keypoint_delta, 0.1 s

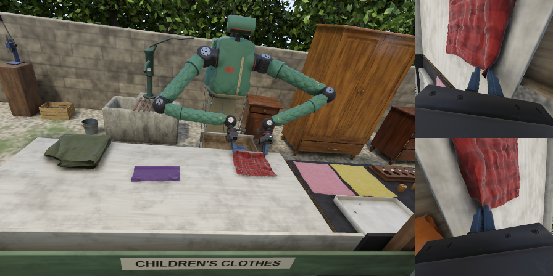R 273 735 1181, 20 73 -65, 7 -67 -74, 3. L 488 736 1202, -7 73 -68, -7 67 74, 17. Base. Camera 1565, 6 48 87, 99 -12 0

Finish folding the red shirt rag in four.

R500499500499510509501493490 L500499500500504505501495495 B500500500
